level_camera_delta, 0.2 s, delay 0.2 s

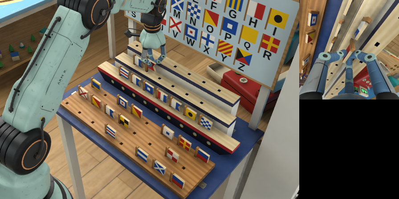R 29 812 1058, 3 100 3, 68 -4 74, 3, tips 0 -14 145, 6 4 143, -6 4 143. Base. Camera 1733, 2 69 72, 100 -2 0

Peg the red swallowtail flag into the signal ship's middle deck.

R500510501500500500501t500522487i492485491m507485492 B500500500
